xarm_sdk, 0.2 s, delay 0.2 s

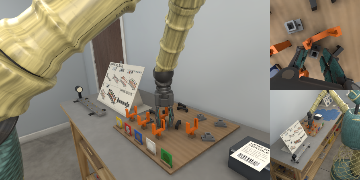R 654 -356 902, -1 0 -100, 39 -92 -1, 44. Base. Camera -7 -617 1284, 81 50 -30, 50 -86 -8
arm.set_servo_cartesian([653.6, -355.9, 902.3, -179.7, 0.3, 23.3])
arm.set_gripper_position(335)
base.move(0.0, 0.0, 0.0)

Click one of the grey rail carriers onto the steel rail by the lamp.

arm.set_servo_cartesian([653.7, -355.4, 894.8, -179.7, 0.2, 22.8])
base.move(-0.1, 0.0, 0.0)
